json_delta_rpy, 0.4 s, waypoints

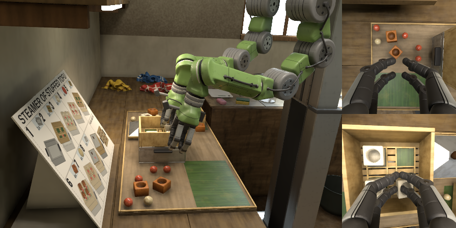R 517 55 911, 25 -9 -96, 0 -100 10, 0, tips 18 -6 147, 18 8 146, -18 9 147, -18 -10 147. L 513 319 942, 29 0 -96, -1 -100 0, 13, tips 18 15 146, 18 -15 146, -18 -15 146, -18 14 147. Base. Camera 643 1201 1369, -11 -93 -34, -99 11 4

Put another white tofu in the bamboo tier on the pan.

{"right": {"position": {"x": -0.2, "y": -2.0, "z": 0.0}, "rotation": {"roll": 0.3, "pitch": -0.1, "yaw": 0.1}, "thumb": {"thumb_x": 0.0, "thumb_y": 1.8, "thumb_z": 0.0}, "index": {"index_x": 0.0, "index_y": -3.3, "index_z": 0.1}, "middle": {"middle_x": 0.0, "middle_y": -4.8, "middle_z": -1.7}, "ring": {"ring_x": 0.0, "ring_y": 4.6, "ring_z": -1.3}}, "left": {"position": {"x": 0.0, "y": -0.8, "z": 0.2}, "rotation": {"roll": 0.8, "pitch": 0.3, "yaw": 0.2}, "grip": 0.11, "thumb": {"thumb_x": 0.0, "thumb_y": 0.1, "thumb_z": 0.0}, "index": {"index_x": 0.0, "index_y": -0.1, "index_z": 0.0}, "ring": {"ring_x": 0.0, "ring_y": 0.4, "ring_z": 0.1}}, "base": {"forward": -0.5, "left": 0.0, "turn_left": 0.0}}
